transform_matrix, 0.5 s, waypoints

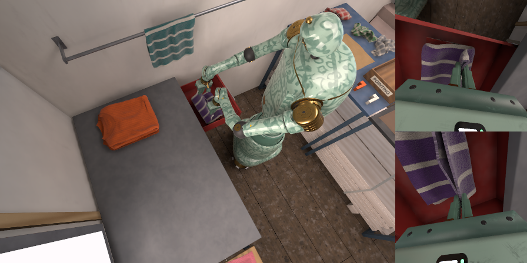R 549 -131 762, 21 14 -97, 81 52 26, 5. L 450 16 757, 19 13 -97, 82 52 23, 5. Base. Camera 483 661 1996, 4 -37 -93, -99 -12 1
right matrix: -0.540 0.814 0.214 0.549 0.842 0.520 0.144 -0.131 0.006 0.258 -0.966 0.762; gripper: 0.005
left matrix: -0.540 0.821 0.186 0.450 0.841 0.525 0.129 0.016 0.008 0.226 -0.974 0.757; gripper: 0.005
base: 0.000 0.000 0.000

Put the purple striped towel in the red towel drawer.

right matrix: -0.530 0.814 0.237 0.519 0.848 0.506 0.156 -0.152 0.007 0.283 -0.959 0.742; gripper: 0.004
left matrix: -0.529 0.824 0.202 0.423 0.848 0.512 0.135 -0.005 0.008 0.243 -0.970 0.737; gripper: 0.003
